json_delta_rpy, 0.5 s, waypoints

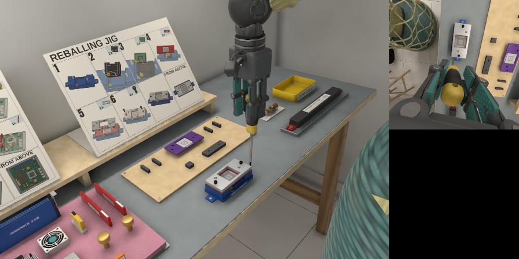R 506 -101 198, 0 1 -100, 100 -5 0, 31. Camera 32 380 570, 70 -48 -53, -60 -79 -9

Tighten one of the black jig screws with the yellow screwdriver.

{"arm": {"position": {"x": 23.2, "y": 21.1, "z": 22.0}, "grip": 0.20}}
